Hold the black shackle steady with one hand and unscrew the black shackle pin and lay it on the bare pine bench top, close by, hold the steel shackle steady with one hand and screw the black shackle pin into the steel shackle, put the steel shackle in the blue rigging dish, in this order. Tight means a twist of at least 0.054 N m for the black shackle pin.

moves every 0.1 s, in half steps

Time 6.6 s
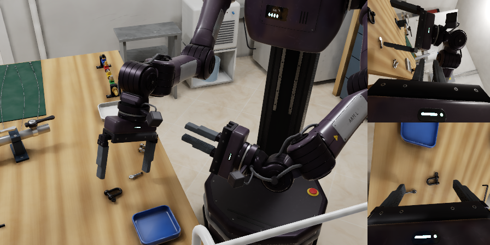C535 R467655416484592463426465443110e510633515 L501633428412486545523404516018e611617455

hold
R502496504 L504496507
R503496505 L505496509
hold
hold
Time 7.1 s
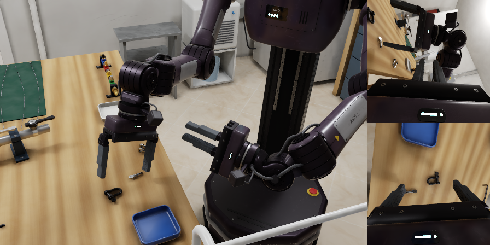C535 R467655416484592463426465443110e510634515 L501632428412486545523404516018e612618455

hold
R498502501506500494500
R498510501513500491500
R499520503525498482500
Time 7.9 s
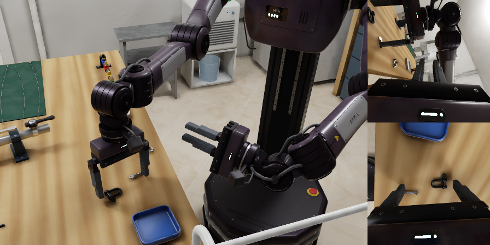C535 R466663416504599490424497436110e504612503 L501632428412486545523404516018e612618455

R504520507507500496500 L504496507
R505514509
hold
hold
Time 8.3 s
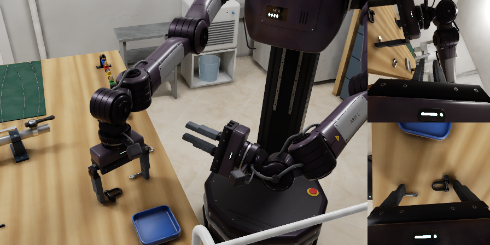C535 R466666416506600493424500435110e503607502 L501632428412486545523404516018e612618455

hold
hold
R503502505
R503504505
hold
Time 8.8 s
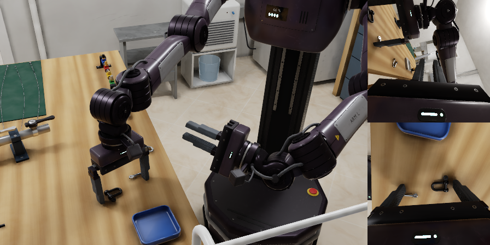C535 R466667415506600493424500436109e502605501 L501632428412486545523404516018e612618455

R503504510
hold
hold
R503500510
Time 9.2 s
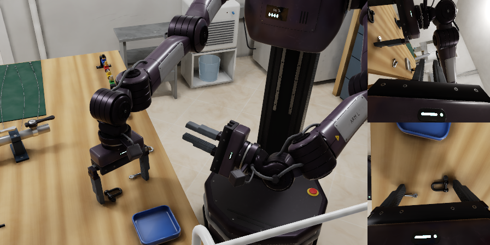C535 R466667415506600493424500436110e502606501 L501632428412486545523404516018e612618455

R502498512500500500460
R502498512500500500460
R501498511500500500460
R502498508
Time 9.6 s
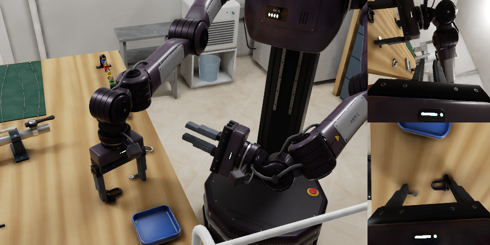C535 R466667416506600493424500435095e503608502 L501632428412486545523404516018e612618455

R504498507500500500460
R504498507500500500460
R504498507500500500460
R504498507500500500460
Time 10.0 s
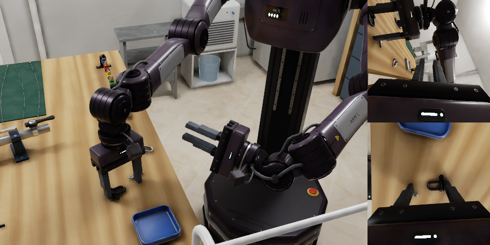C535 R466667416506600493424500435070e503608502 L501632428412486545523404516018e612618455

R502498508500500500460
R502498508499500498460
R504498507499500498460
R504498507500500500490
R504496507500500500490
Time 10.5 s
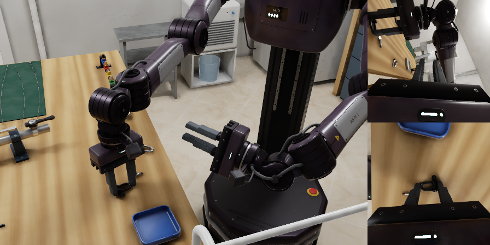C535 R466667416506600493424500435039e503607502 L501632428412486545523404516018e612618455

R504486507500500500490
R504472507498500501500
R501460506490502507500
R501454506483502514500
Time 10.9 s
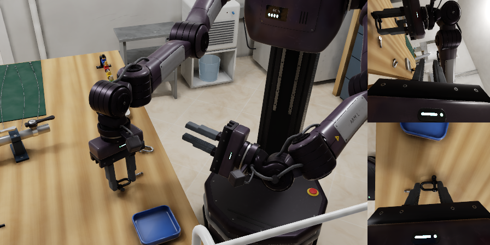C535 R466662416504599490423496436038e504613504 L501632428412486545523404516018e612618455

R503450510479500516500
R503442514475498520500
R501438520470496525500
R500436538471488527500
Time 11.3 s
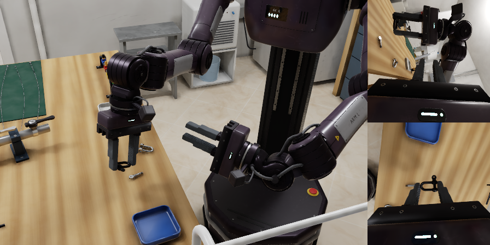C535 R466649419489595470427472438038e507629512 L501632428412486545523404516018e612618455

R501436565479476529500
R503440585488470529500 L495496507
R500446593496468527500 L486494512498500501500
R499456587500468525500 L472494520495500503500
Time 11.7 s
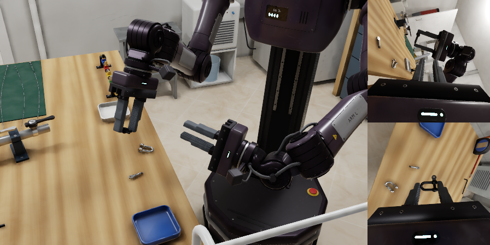C535 R466636436477587456449451429039e508642527 L500632429412486545524404517018e611618455

R500464572501472522500 L454492529493498504500
R500472555501480518500e509516520 L440488537491498505500
R498480535502488512500e507508510 L432486539489498506500
R499490519 L432486539489498506500
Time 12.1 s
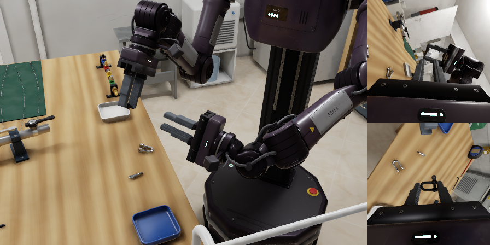C535 R466630448473583452468445423039e510647533 L487630436412486545527407523018e603617458

R499498507501498502500 L438488536491496505500
L453490527493498504500
R503496501 L472490520495498503500
L488494511
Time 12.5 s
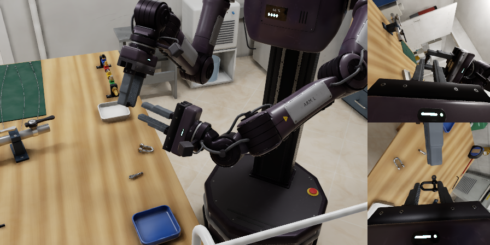C535 R466630449473583452469445422039e510647533 L475628441412486545529409529018e595614461

hold
hold
L505498504
hold
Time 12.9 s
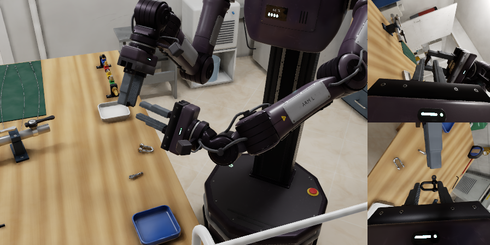C535 R466630449473583452469445422039e510647533 L474628442412486544529409529018e594614461

hold
R504498500
hold
hold
L502496504
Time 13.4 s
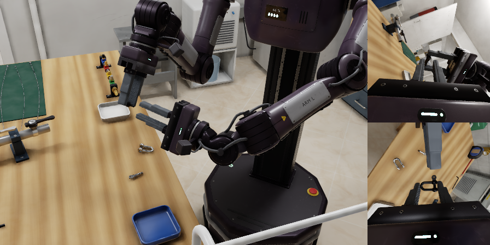C535 R466630448473583452469445422039e510647533 L475628442412486544529409529018e594614461

L493494508
L485494515e469482510
L482492517
L483492516500500500481
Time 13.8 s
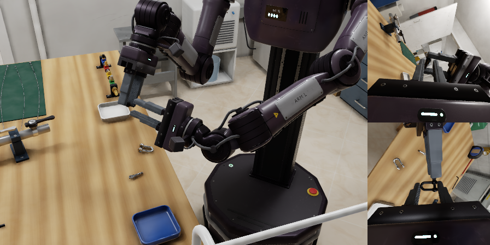C535 R466630448473583452469445422039e510647533 L470627444412486545529409529018e590612463

L492494511
hold
L505496502500500500500
hold
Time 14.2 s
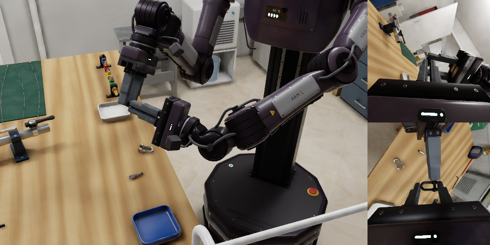C535 R466630448473583452469445422039e510647533 L469627444412486545529409529002e589611464

L505496504
L505496504507502496500
L505496504539506479500
L505496504575512462500e483484507
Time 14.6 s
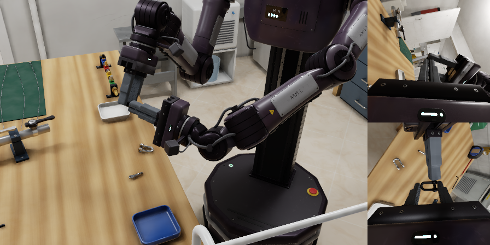C535 R466629448473583452469445422039e510647533 L469627444412486545519402508002e587610464

L505496504591514453500e488490504
L505496504591514453500e498498501
L506496503591514453500e500500500
L506496503593514453500e496496502
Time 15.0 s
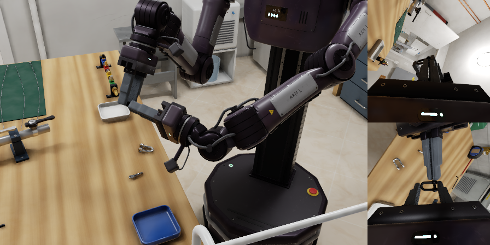C535 R466629448473583452469445422039e510647533 L469627444412486545488415449002e587609464

L505496504593514453500e493494504
L505496504593516453500e495494503
L505496504593516453500e496496502
L506496503593514453500e496496502
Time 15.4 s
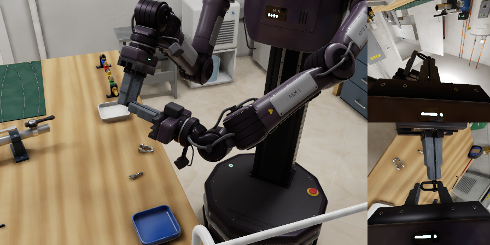C535 R466629448473583452469445422039e510647533 L469627444412486545456487411002e587609464

L506496503593514453500e496496502
R504500503 L505496504593514453500e496496502
L505496504593514453500e496498502
L505496504593514453500e494496501
